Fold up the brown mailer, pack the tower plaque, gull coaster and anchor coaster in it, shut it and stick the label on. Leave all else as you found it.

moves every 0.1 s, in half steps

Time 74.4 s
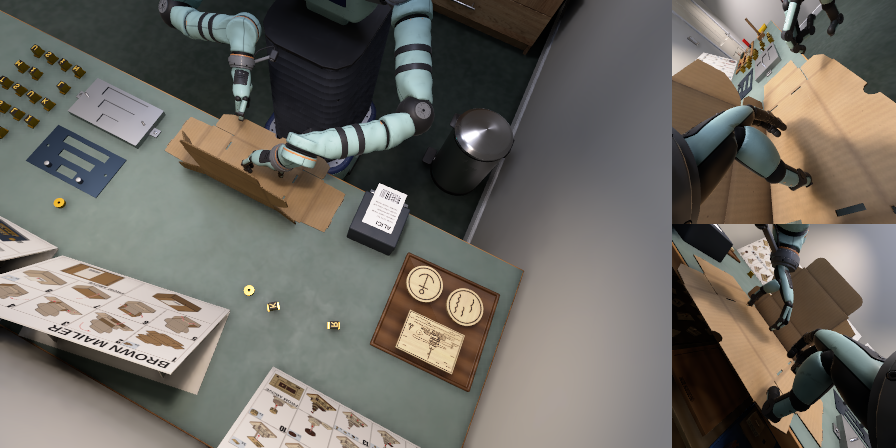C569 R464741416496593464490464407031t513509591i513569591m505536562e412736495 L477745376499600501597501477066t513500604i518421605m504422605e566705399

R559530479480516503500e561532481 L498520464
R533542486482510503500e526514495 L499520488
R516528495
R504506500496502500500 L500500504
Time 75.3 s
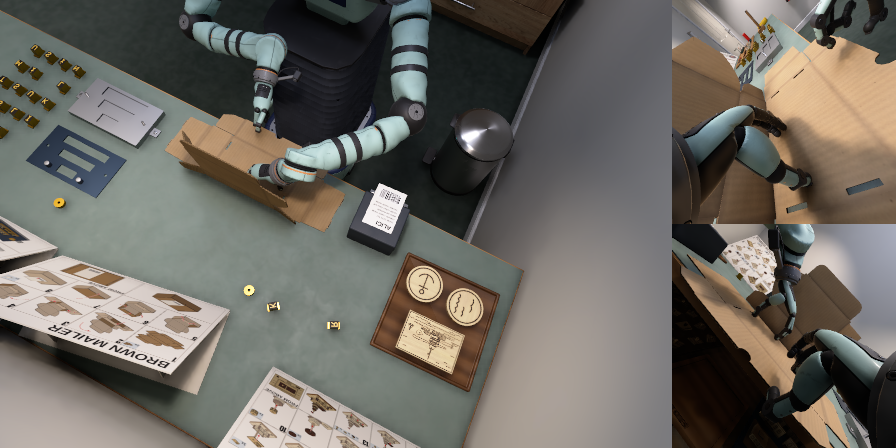C569 R473749412490588454482453414031t513509591i513569591m505536562e421741493 L477750371499600500598501478066t513500604i518421605m504422605e563707399

L500496504
R498494502 L500494504
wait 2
R500498502
hold
L498500502
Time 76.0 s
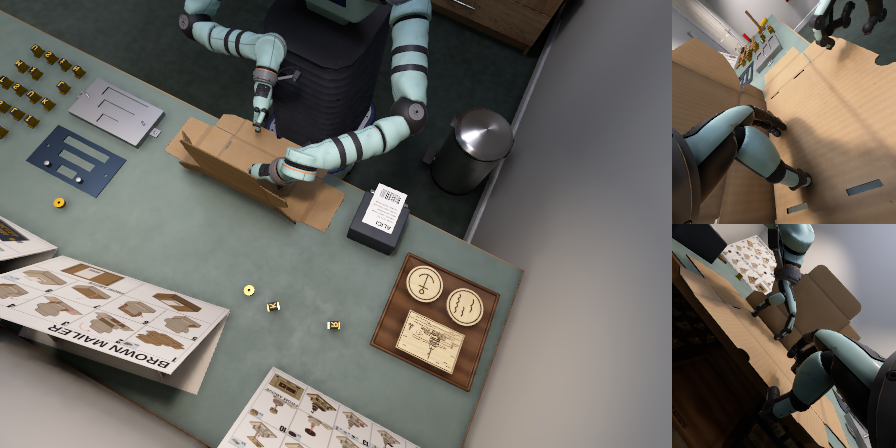C569 R473748412490588454482453414031t513509591i513569591m505536562e421741493 L477749371499600500598501478066t513500604i518421605m504422605e563707399

L498506502
L500508502
L502512502
L502518502m500499501
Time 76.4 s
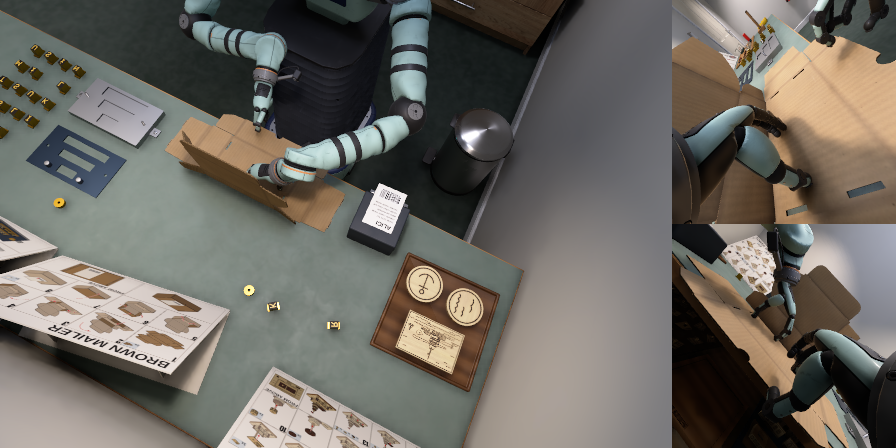C569 R473748412490588454482453414031t513509591i513569591m505536562e421741493 L477750371499600500598501478066t513501604i518421605m503422605e562707400

L502524502
Lm500498501
Lt501498501
hold
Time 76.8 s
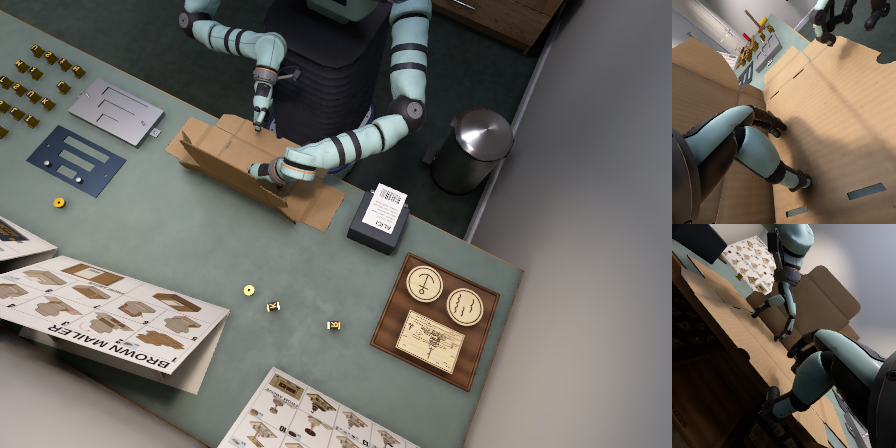C569 R473748412490588454482453414031t513509591i513569591m505536562e421741493 L477750371499600499598501478067t512501604i518421605m503423604e562708400

L504524500m500497502
Lt501497501m500496502
R498506496 L504528500
R498522492 Lm500495502
R495528488 Lt501496501
